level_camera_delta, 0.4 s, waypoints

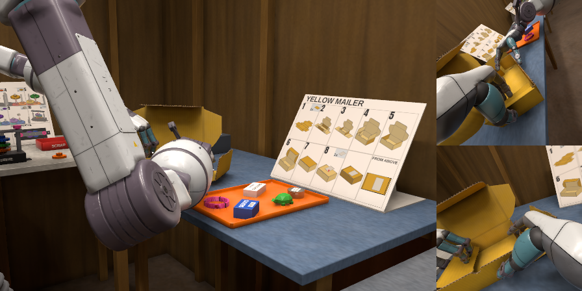R -111 311 1308, -56 49 67, 74 -8 67, 100, tips 21 2 155, 33 112 157, 4 131 154. L -268 301 1410, 11 99 8, -93 8 35, 36, tips 22 -27 153, 30 -83 154, 6 -84 154. Base. Camera 362, 0 19 98, 100 0 0

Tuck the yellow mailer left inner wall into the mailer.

R499504501498499502485t500502500i497506500m502490502 L500507500503499508497t501495499i500500500m500499500 B500500500
